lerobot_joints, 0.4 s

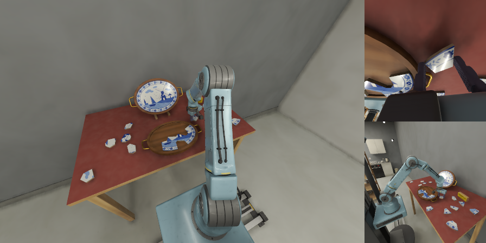R joints 22 39 7 98 -20 51 -47, 569 -163 39, 0 0 -100, 36 -93 0, 52. Torso joints 474. Base. Camera 15 152 626, 66 -29 -69, -40 -92 0
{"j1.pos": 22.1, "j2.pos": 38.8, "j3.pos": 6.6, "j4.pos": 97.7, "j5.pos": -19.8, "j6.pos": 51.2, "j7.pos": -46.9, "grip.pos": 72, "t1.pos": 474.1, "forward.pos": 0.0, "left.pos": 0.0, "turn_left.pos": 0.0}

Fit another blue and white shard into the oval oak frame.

{"j1.pos": 16.4, "j2.pos": 37.1, "j3.pos": 3.4, "j4.pos": 97.6, "j5.pos": -17.2, "j6.pos": 53.0, "j7.pos": -34.5, "grip.pos": 69, "t1.pos": 474.1, "forward.pos": 0.0, "left.pos": 0.1, "turn_left.pos": 0.0}
